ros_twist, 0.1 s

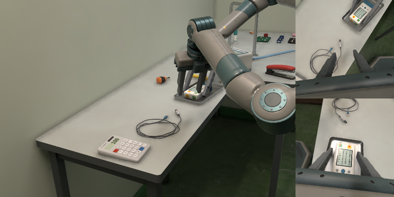R 492 -496 826, 45 47 -76, 72 -69 0, 84. L 567 -278 926, 4 -42 -91, -99 -11 0, 60. Camera 815 773 1354, -8 -92 -39, -99 11 -5

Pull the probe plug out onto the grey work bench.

right_twist: {linear: {x: -0.019, y: -0.025, z: 0.039}, angular: {x: -0.11, y: 0.02, z: 0.00}}
right_gripper: {position: 0.084}
left_twist: {linear: {x: 0.000, y: 0.000, z: 0.000}, angular: {x: 0.00, y: 0.00, z: 0.00}}
left_gripper: {position: 0.060}
